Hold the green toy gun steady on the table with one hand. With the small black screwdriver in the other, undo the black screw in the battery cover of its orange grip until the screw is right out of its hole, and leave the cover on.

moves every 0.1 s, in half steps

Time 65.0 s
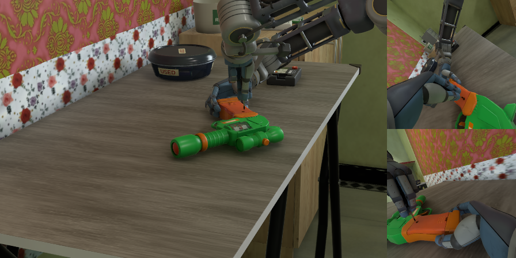C519 R515605586508545411400500491044t513511604i520567605m505567605r491537546e606554602 L522591568503599510498510401000t513460605i522455606m505457605r491463547e589521513

L498508500m500504498
L502506500t502492497i497506498
L502506498t500492497
L502506498t500491497i497507498
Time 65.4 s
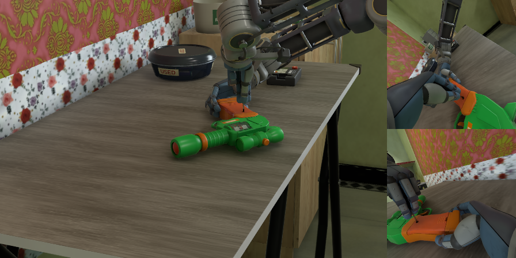C519 R515605586508545411400500491044t513511604i520567605m505567605r491537546e606554602 L521593568502599511498511401000t514460604i521455606m505457606r491463547e589522513

Lt500490496i497509496m500505497e499508508
Lt500489496
Lt500488495i497510496m500506497
Li497509497
L502504498m499506497
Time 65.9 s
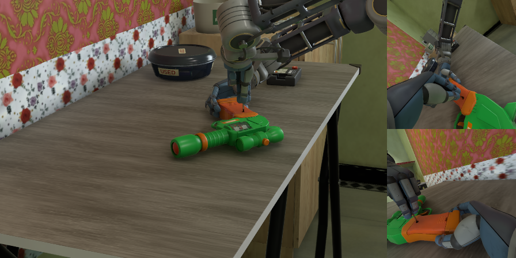C519 R515605586508545411400500491044t513511604i520567605m505567605r491537546e606554602 L521593568502599512498512401000t514459604i521455606m506457606r491463547e589522513

L502498496
L502496496
Lt501489496
L502498498t501492497i498508497m500504498
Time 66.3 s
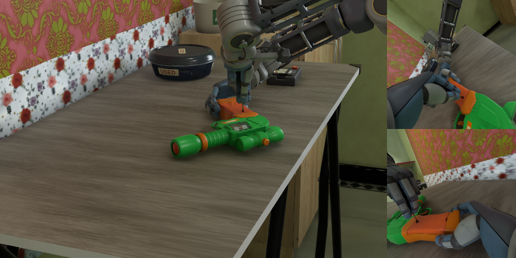C519 R515605586508545411400500491044t513511604i520567605m505567605r491537546e606554602 L521593568502599511498511401000t513460604i521455606m505457605r491463547e589522513

L502502498
L502506498
Lt500491497
Lt500490496m500505497
Lt501488496i497508497m500506497
Li497509497
hold
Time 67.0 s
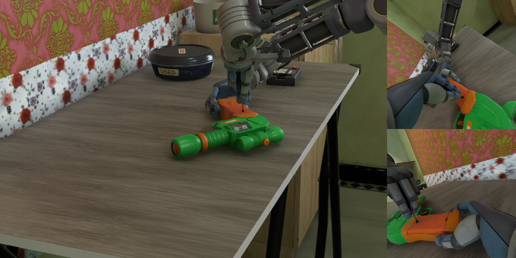C519 R515605586508545411400500491044t513511604i520567605m505567605r491537546e606554602 L521593568502599512498512401000t513460605i520455606m505457605r491463547e589522513

Lt501487495e493504492
hold
Le489506485
L502510498
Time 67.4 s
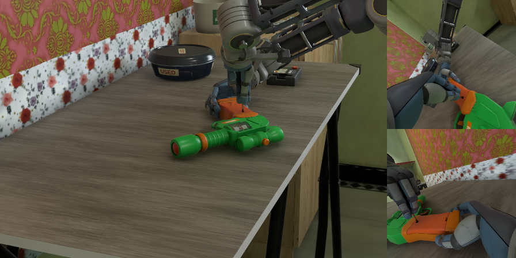C519 R515605586508545411400500491044t513511604i520567605m505567605r491537546e606554602 L521593568502599512498512401000t513460605i521455606m505458605r491463547e588522511

L502514496500500498500
L504524496
L506532496
L508538495496484498500
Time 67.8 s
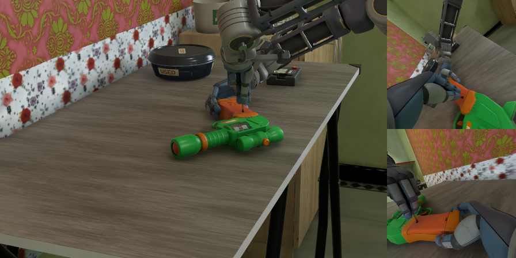C519 R515605586508545411400500491044t513511604i520567605m505567605r491537546e606555602 L521593568502599513498513401000t513460605i521455606m505458605r491463547e588522510

L510542495496464498500
L510542495496452498500
L510542495496448496500
L510542495496446496500
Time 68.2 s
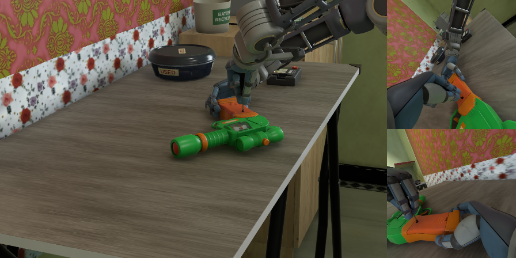C519 R515605586508545411400500491044t513511604i520567605m505567605r491537546e606555602 L522593568498599513530513405000t512460605i520456606m505458605r491463547e594512510

L510542497496446496500
L510542497496448496500
L510542495496448496500
L508542495496446496500
